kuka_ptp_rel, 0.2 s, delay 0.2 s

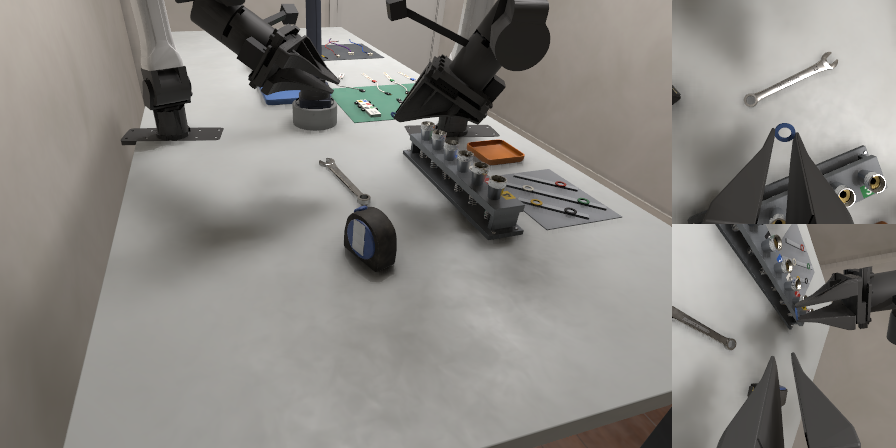R joints 34 -7 123 14 57 66, 299 11 973, 24 81 -54, 16 52 84, 14. L joints 13 11 99 75 61 83, 325 118 938, -18 -45 -87, -95 32 3, 17. Camera 937 -35 1152, -83 8 -56, 8 100 2

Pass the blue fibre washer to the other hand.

R: PTP_REL {A1 0.64, A2 0.96, A3 0.47, A4 -2.22, A5 0.44, A6 0.88}
L: PTP_REL {A1 0.63, A2 0.23, A3 0.00, A4 -0.60, A5 -0.72, A6 1.16}
L: GRIP(15.7)
